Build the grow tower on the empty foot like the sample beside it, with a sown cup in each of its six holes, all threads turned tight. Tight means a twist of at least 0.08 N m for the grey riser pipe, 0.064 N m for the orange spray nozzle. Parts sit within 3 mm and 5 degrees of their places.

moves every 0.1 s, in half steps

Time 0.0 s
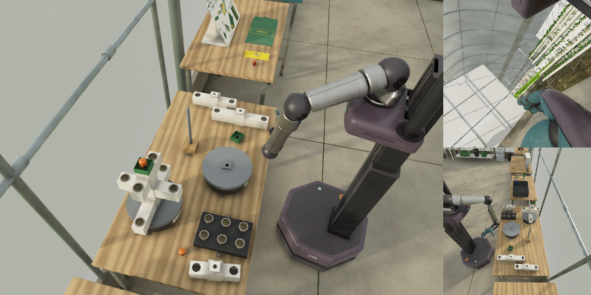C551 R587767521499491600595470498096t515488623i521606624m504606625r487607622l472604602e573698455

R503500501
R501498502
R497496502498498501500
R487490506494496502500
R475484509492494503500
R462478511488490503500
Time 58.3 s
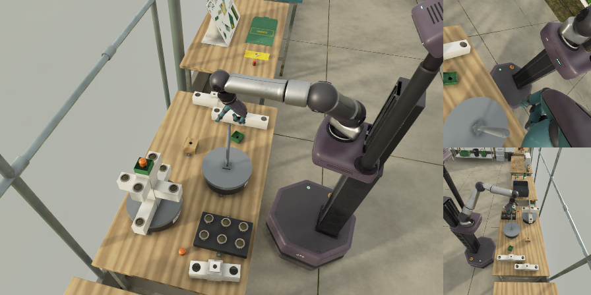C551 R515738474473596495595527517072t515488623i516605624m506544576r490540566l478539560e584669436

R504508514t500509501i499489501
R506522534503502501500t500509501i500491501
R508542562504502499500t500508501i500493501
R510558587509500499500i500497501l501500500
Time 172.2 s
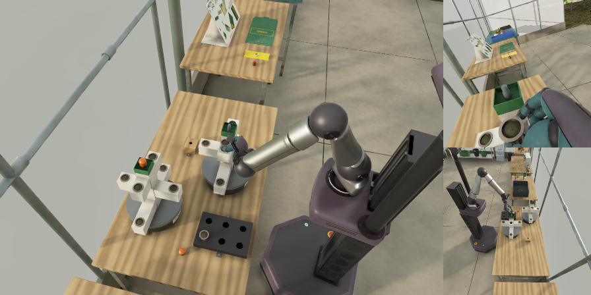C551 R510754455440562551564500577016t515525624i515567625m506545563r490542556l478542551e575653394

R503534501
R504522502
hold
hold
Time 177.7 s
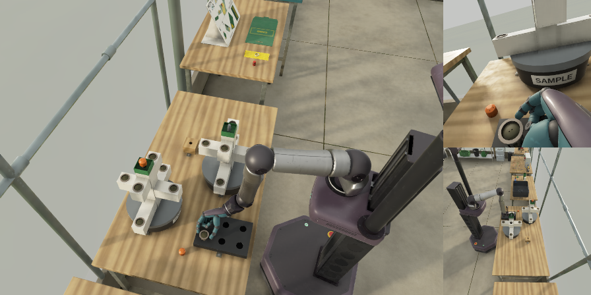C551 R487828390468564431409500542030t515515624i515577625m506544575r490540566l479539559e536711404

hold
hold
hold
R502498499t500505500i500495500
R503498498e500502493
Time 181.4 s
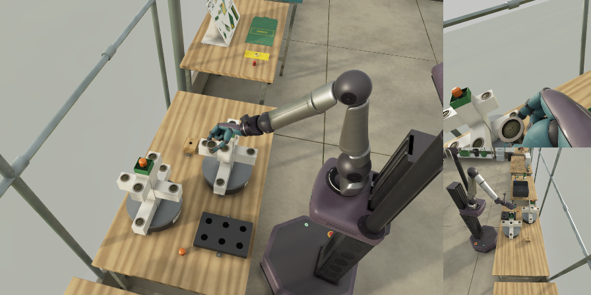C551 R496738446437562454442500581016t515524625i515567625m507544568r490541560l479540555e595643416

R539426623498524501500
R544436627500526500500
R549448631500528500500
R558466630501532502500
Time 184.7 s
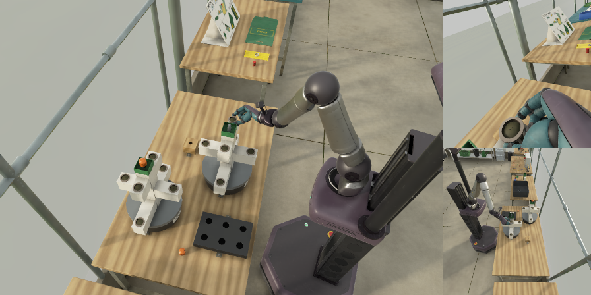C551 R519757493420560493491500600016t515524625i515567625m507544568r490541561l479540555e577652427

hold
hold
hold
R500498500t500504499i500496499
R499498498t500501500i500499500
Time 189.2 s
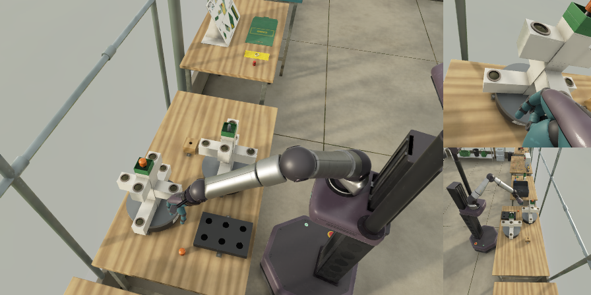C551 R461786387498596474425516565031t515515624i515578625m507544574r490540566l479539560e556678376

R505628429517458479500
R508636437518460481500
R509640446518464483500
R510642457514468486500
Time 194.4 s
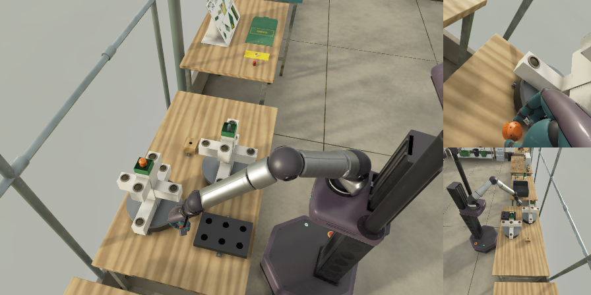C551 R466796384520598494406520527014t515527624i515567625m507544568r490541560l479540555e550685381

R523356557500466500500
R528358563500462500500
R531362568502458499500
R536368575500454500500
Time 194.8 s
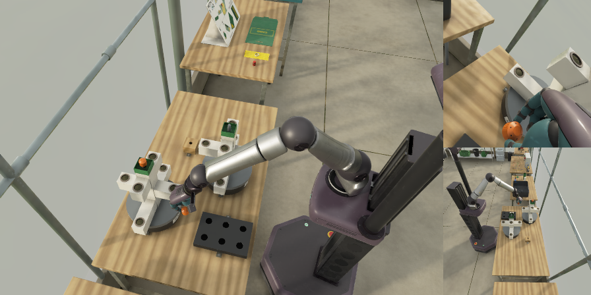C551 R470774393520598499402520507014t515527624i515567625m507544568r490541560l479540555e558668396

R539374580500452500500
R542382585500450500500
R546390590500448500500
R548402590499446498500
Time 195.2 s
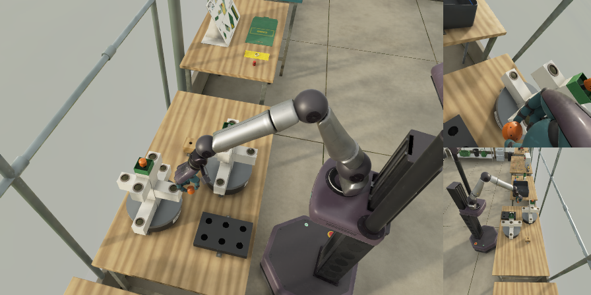C551 R476757407520598504404520482014t515527624i515567625m507544568r490541560l479540555e567657413

R551412594500446500500
R552422595500446500500t500505499i501494499
R554430596500446500500t500506499i501493499m500500499r500501499l500500499
R554438596500446500500t500507499m500501498r500501498l500501498
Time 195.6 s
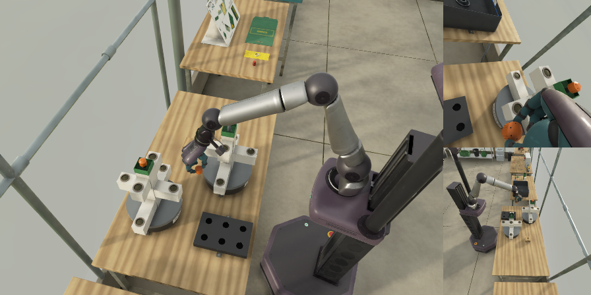C551 R483745421518598510413521455013t515527624i515567625m507544567r490541560l479540554e576653426

R556446598500446500500t501508499i501492498m500501498e538492554
R557452599500446500500m500500497r500501498l500501498
R559460600499446498500t501506499i501493498m500500498r500501498
R562466600499446498500t501508498i501492498
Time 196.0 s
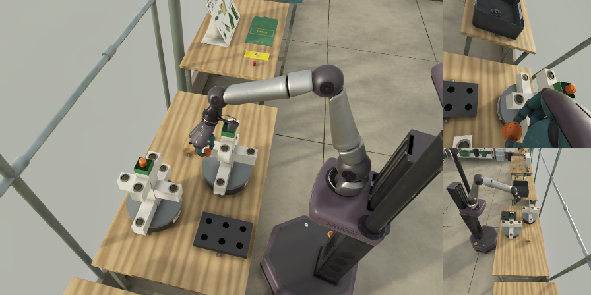C551 R491737436514598515429521432013t515527624i515566625m507544564r490542557l478541552e582652434

R563474602499446498500m500501499
R564480604500448500500t501507498i501493498
R566484605500448500500t501506499i501494499
R567490607500448500500i501493499m500499501
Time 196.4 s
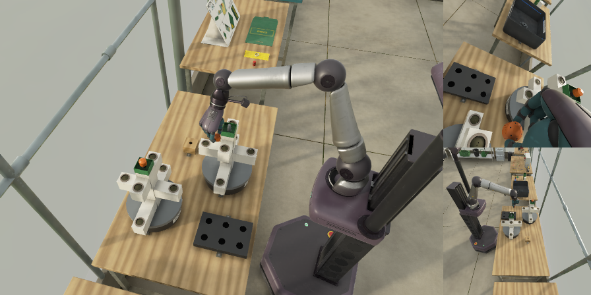C551 R501734453510598518451521415014t515527624i515567625m507545563r490543557l478541552e586653442

R568498609500446500500i501494499
R568504609500448500500t500503499i500496499m500499502r500500501l501499501
R562510596500452500500t500504499m500500502r500499502l501499502
R552512581502462499500m500500502r500499502
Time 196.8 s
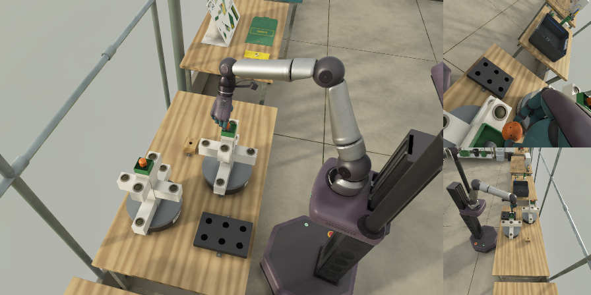C551 R510735469504598520475521405014t515527624i515567625m507544566r490542558l479541553e588656450

R536510553501474497500m500500502r500499502l500500502
R520506530t500504499
hold
hold
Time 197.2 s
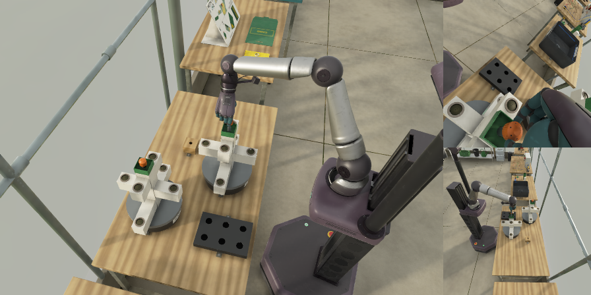C551 R513736474504598521484521404014t515527624i515567625m507544567r490541560l478541555e588658453

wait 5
R502500496
hold
hold
hold
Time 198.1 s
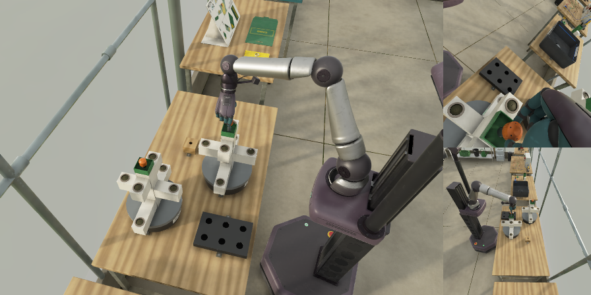C551 R513737474504598521484521404014t515527624i515567625m507544567r490541560l478541555e588658453

hold
R501504502495500503500
R501512504492500506500
R501518504492500506500
R501522504
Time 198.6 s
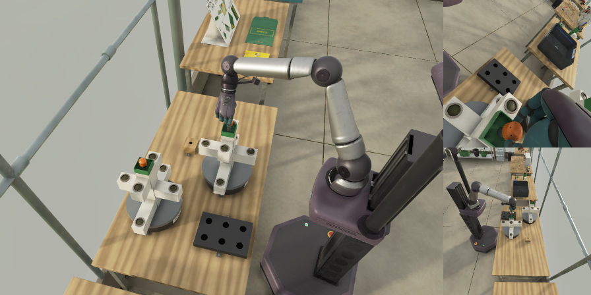C551 R513738474502598518483518403014t515527624i515567625m507544567r490541560l478541555e589659454

R501522502
R502522499
R502516499
hold
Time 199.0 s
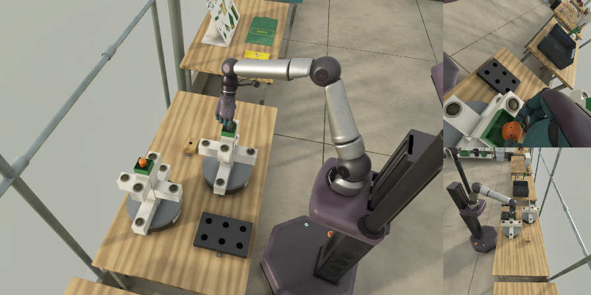C551 R513741474501599517483517403013t515527624i515567625m507544567r490541560l478541555e588660456

hold
hold
R502502499500524500500t501508498i502492498r500501499l501500499
R500502500500554500500t501510498i502490498m500501498r500501498l500500498
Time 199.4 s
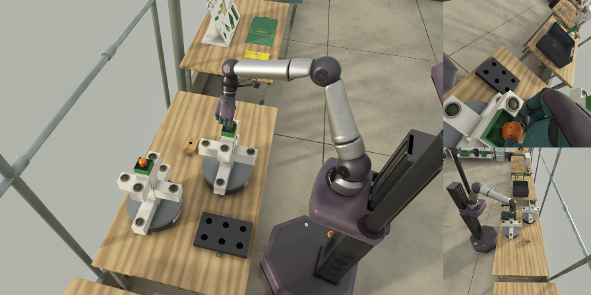C551 R513742474502599517479517404013t515527624i516566625m507544567r490542560l479541554e588659456

R500502500501592502500t501511497i502489497r500501497l500501498
R499502503501620502500t501513497i501488497m500500497l500501498
R499500503499640503500i501489497m500500498r500501498
R501500504498650501500t502513497l500500499
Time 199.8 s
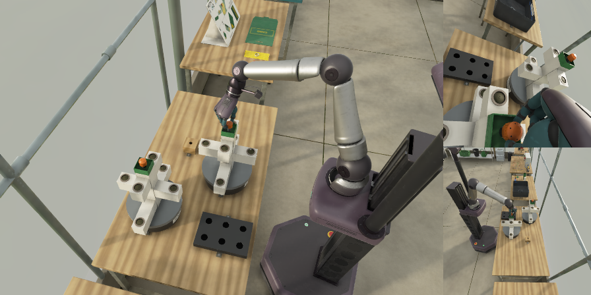C551 R512742474511599513427517433013t514527624i516565625m507545564r490543557l478542552e594653449

R501500504498654501500m500501499
R502502506499654503500
R503502505499648503500
R503500505501640502500
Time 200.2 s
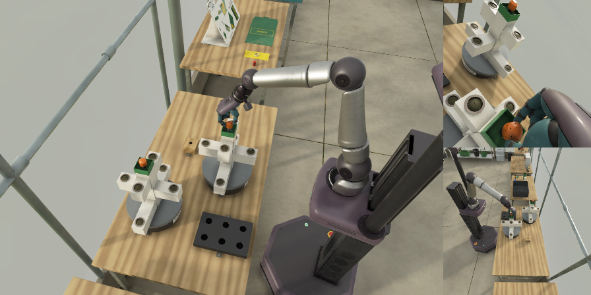C551 R513742475517599501402517505013t514527624i516565625m507545563r490543556l478541551e597646435

R503500505501634502500
R504500502501628502500
R504500502502626503500
R506500501501630502500
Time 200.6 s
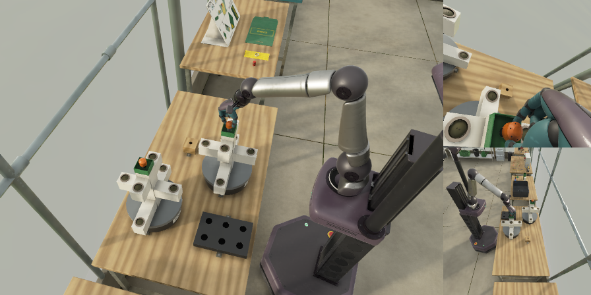C551 R513742475513599489427517566013t514527624i515565625m507545563r490543556l478541551e593644422

R507500503501636502500
R507500503503642501500
R507500503502648499500t504513497
R507500500502652499500
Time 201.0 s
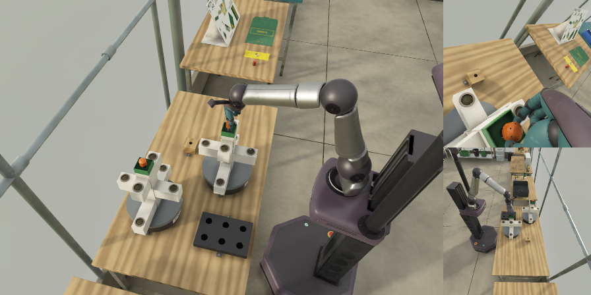C551 R513742475502598482491518598013t514527624i515565625m507545563r490543556l478541551e584647411

R507500500502654499500
R506500498502656499500
R506500498502656499500
R507500496501656497500
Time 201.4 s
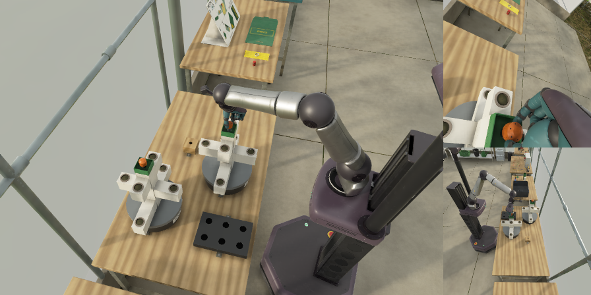C551 R514742475489598486565517574014t514527624i515565625m507545563r490543556l478541551e570655407

R507500496499654498500
R505502497499654498500
R504502495499652498500
R504502495499634498500
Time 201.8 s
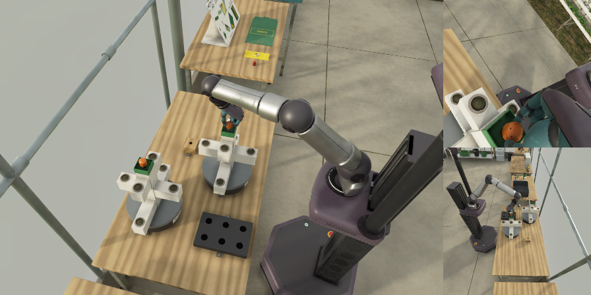C551 R514742474483598499598517504013t515527624i515565625m507545563r490543556l478541551e558666411

R503500498497610499500
R503500498497572499500
hold
R504500502500518500500
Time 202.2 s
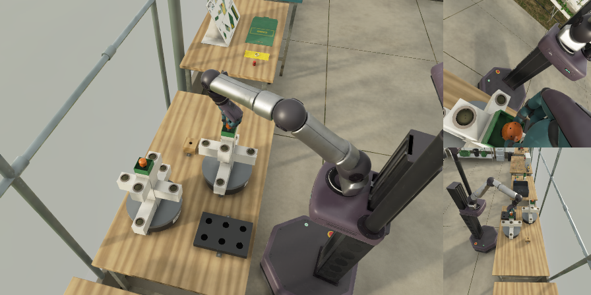C551 R513742474484599504593517467013t515527624i515565625m507545563r490543556l478541551e555670416

R504500502
hold
hold
R504500502500496500500t503511498i501492498
R504500502500490500500t501504499i500497499
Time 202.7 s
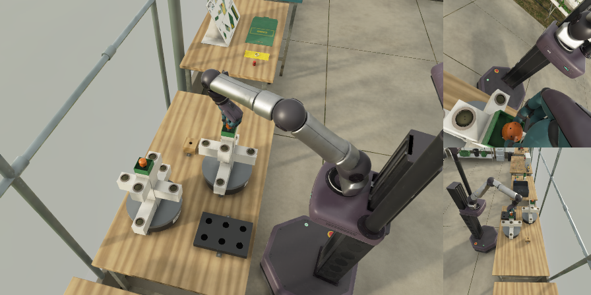C551 R513742474484599505592517465014t515527624i515565625m507545563r490543556l478541551e555670416

R504500502500468500500t500499500i500501500
R505500504500442500500t500497500i500503500
R503500505501406502500t500495500i500505500
R503498505501376502500
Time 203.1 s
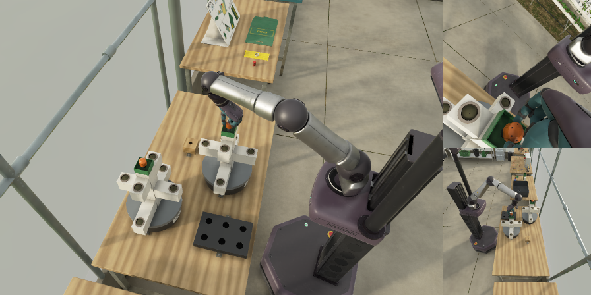C551 R514743474483599501598517489019t515523624i515568625m507545563r490543556l478541551e556668414

R502498503501356502500m500499502r500499502l500500501
R501496504500346500500i500502500m500498506
R499498506502342499500m500498507r500498506l501498505
R498498504502340499500m500499507r500499504l501499503
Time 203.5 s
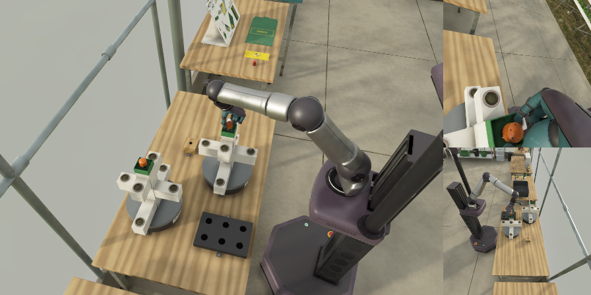C551 R514742475486598488578518560022t515521624i515572625m507543568r490541559l478541553e565659407

R498498504503340501500m499500505l501497504
R497498502501340502500r500500502l501499503
R496498501501340502500m500501502
R497496499501342502500r500500502
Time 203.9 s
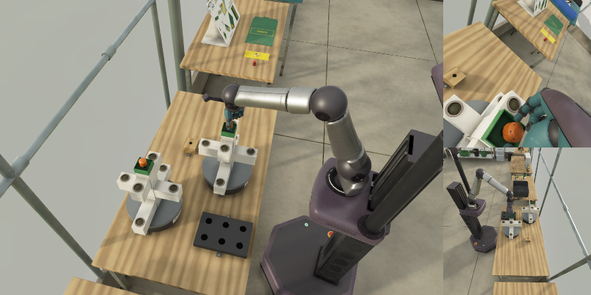C551 R513743475500598481506519598022t515521624i515572625m506543573r490541563l479539558e579649409

R497496499501348502500m500500501r500500502l500500501
R499494498501356502500l500500501
R499494498501364502500r500500502l500500501
R499494498501368502500r500499501
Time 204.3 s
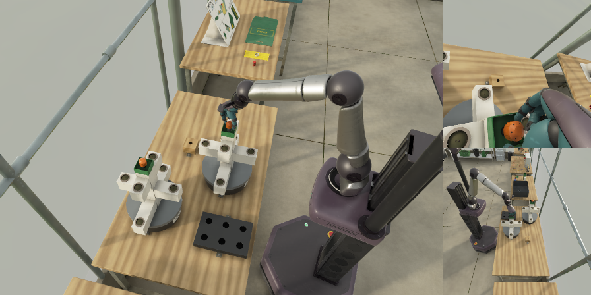C551 R513743474514598486435519573022t515521624i515572625m506543574r490541565l479539559e591645419

R499496498499370503500
R499496498499366503500
R501496497499362503500
R499494496498354501500
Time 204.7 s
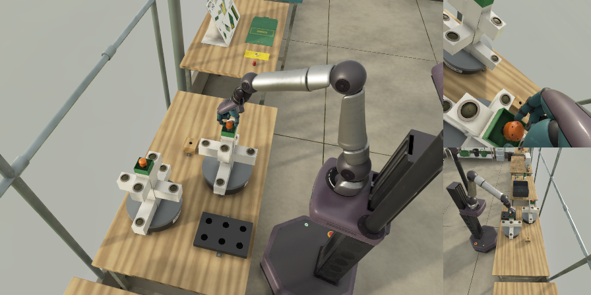C551 R513743474520598499403520514022t515521624i515572625m506543574r490540566l479539559e595645431

R501494494497348502500
R501496494497344502500
R504496495497342502500
R507496496497342499500e458556574
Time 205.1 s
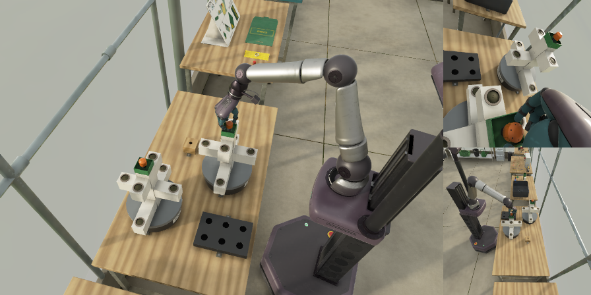C551 R513742474515598514423520439022t515521624i515572625m506543574r490540566l479539559e594651446

R508496497499342498500
R509498499499342498500
R509498499500340500500
R510498501502340499500
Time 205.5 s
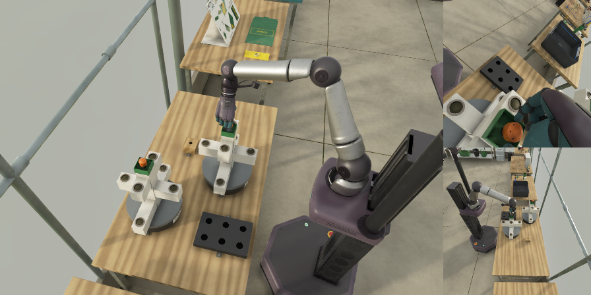C551 R513742474500598521495521402022t515521624i515572625m506543574r490540566l479539559e587660454

R510498501502344499500
R508498502501364497500
R506498501501388497500
R504498502501426497500
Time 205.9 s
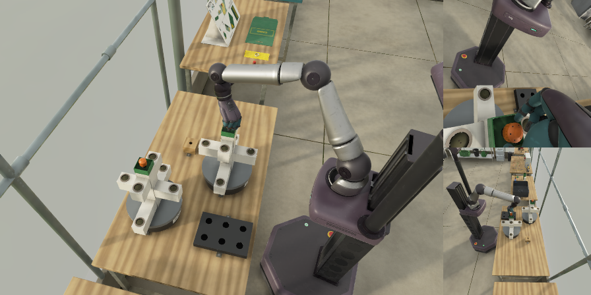C551 R514742474486598516564521426022t515521624i515572625m506543574r490540566l479539559e581664456

hold
hold
hold
R502500499
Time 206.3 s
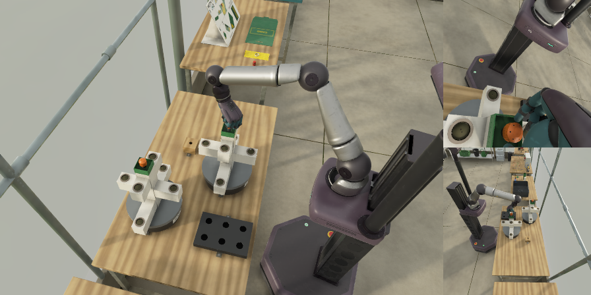C551 R514742474484598513576521438022t515521624i515572625m506543574r490540566l479539559e580665456

hold
Rt501504500i500497500
Rt501505500
hold
Rt500504500i500497500
